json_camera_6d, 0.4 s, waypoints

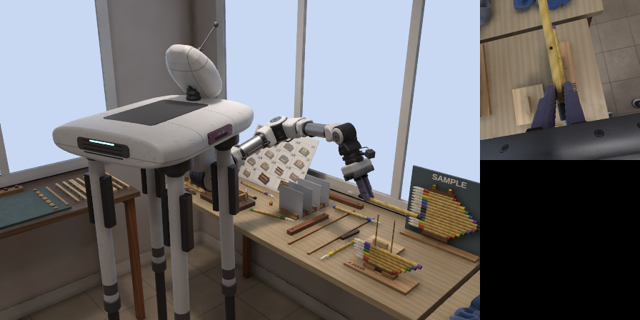R 428 121 1489, 35 94 -6, -74 23 -64, 13. Base. Camera 1665, -1 -94 -33
{"arm": {"position": [0.428, 0.121, 1.489], "rotation": [0.581, -0.266, -0.769, -0.736, 0.232, -0.636], "gripper": 0.013}, "base": [0.000, 0.000, 0.000]}

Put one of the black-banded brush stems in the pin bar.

{"arm": {"position": [0.420, 0.147, 1.472], "rotation": [0.579, -0.267, -0.770, -0.738, 0.230, -0.635], "gripper": 0.000}, "base": [0.000, 0.000, 0.000]}
